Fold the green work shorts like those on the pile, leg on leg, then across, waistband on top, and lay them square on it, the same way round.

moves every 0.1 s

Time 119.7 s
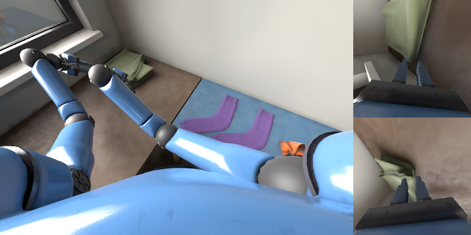C560 R434613370493577563459556428024e494609293 L377611400530569566466572440027e402608305

R502495497 L501495497
hold
hold
hold
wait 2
R500497500 L500498500
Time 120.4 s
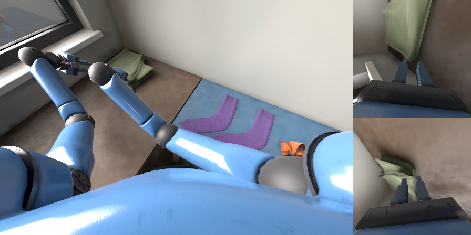C560 R434612369492578562459554427024e494609293 L377610399529570566465572439027e402608305

R500492500e500493500 L500492500e500492500
R500485500e501486499 L500485500e500484500
R500479499e500480500 L500478500e500479500
R500474499e499478500 L501474499e499477501
R500474499e499478501 L501475499e499478501
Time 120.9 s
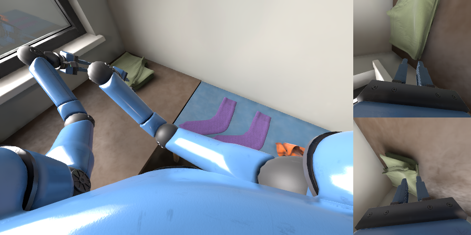C560 R434610369492578562459554427024e493608294 L377609400529570566465572439027e402608306

R500479500e500480500 L500479500e500480500
R500482500e501482500 L500481500e500480500
R501481500e501481500 L500480500e500480500
R501480500e501481500 L500480500e500480500
R500480500e500481500 L500480500e500480500
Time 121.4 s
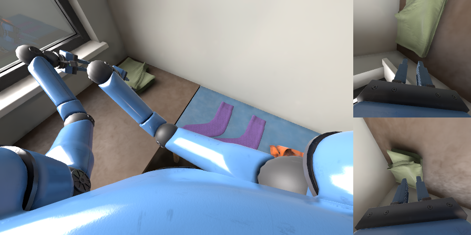C560 R434610369492578562459554427024e494608294 L377609400529570566465572439027e402607306

R500481500e500481500 L500481500e500481500
R500483500e501483499 L500484500e501482499
R500489500e502487498 L500490499e501486498
L501496499
hold
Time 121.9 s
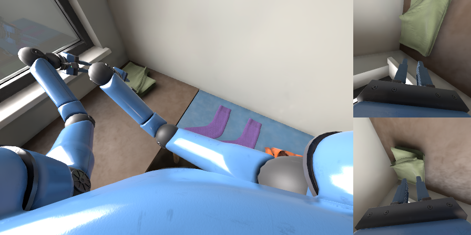C560 R434612369492578562459554427024e494609293 L377611399529570566465572439027e402609305

hold
R500499500
L500499500
R502499500500500501500 L501499501500500500488
R506500501500499502500 L505501505500500501500
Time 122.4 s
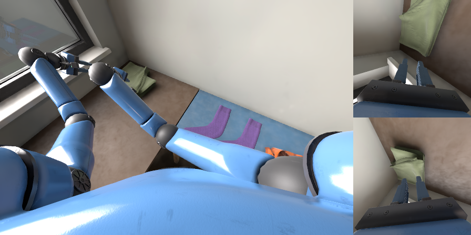C560 R435612369492578562459554427024e494609293 L377611400529570566465572439027e402608305

R511502503499499502500 L509503509501500503500
R514503504499499503500 L512504512501501503500
R515502505499499504500 L514504513501501503500
R516504505499498504500 L515505514501500504500
R518504506498498504500 L516506515501500504500
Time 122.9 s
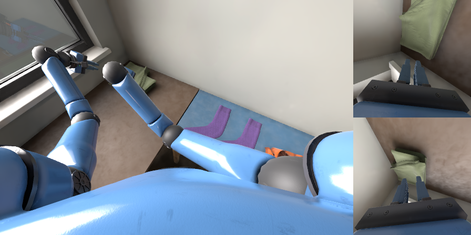C560 R442613372485578561458550425024e500614295 L384613406526570567461570441015e407609308

R519505506498499504500 L518506517501500504500
R519505507498499504500 L519506518501500504500
R520507507498498504500 L520507518501500504500
R520507508497498505500 L521507518501500504500
R520508509497499505500 L523507518500499504500
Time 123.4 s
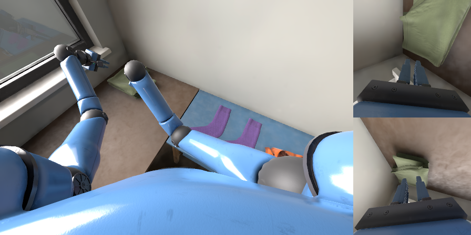C560 R452617375477579556456543421024e509620297 L394617416520571568455568442015e415610312

R521508509497500504500 L524507519500499503500
R521509509497500504500 L526507520500499503500
R520510510496499504500 L526507520500498504500
R519511510496499504500 L527508519500498504500
R519511510496500504500 L526508518500498503500
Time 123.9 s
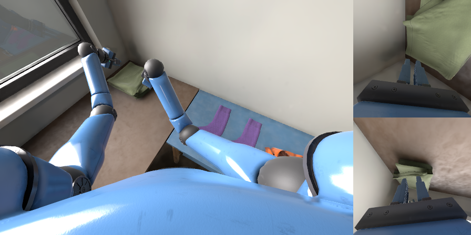C560 R464622381470581551454534418024e519624300 L408622427514572568452565440015e424608317

R518512510495500504500 L526508517500497503500
R517513511495500503500 L525508516500497503500
R517513511496500503500 L524509515500498503500
R517513510496500503500 L523510513500499502500
R515513509496500503500 L522511511500499502500
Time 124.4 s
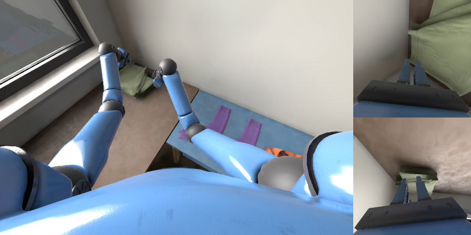C560 R473630387464583544452524416024e526626303 L422627436507573568452562438015e433606321

R514512509497500503500 L521512510500498502500
R514511508497500503500 L519514509499498502500
R513510507497499502500 L517514507
R512510506497499501500 L516514506500499501500
R511510505497500501500 L514514505500499501500
